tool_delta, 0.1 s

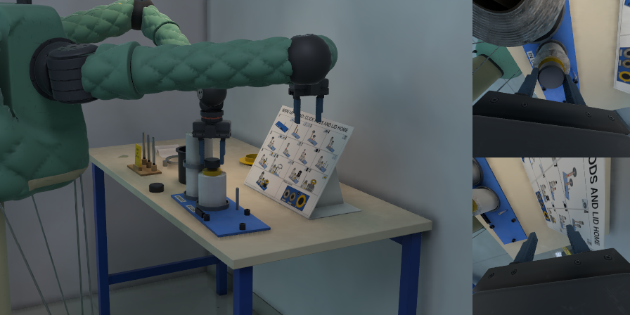R 216 416 2145, 0 100 0, 94 0 35, 58. L -72 541 2136, 0 100 0, 99 0 -10, 49. Base. Camera 697, 0 24 97, 100 0 0

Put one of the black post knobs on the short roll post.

R500500500 L500500501500500558491 B500500500
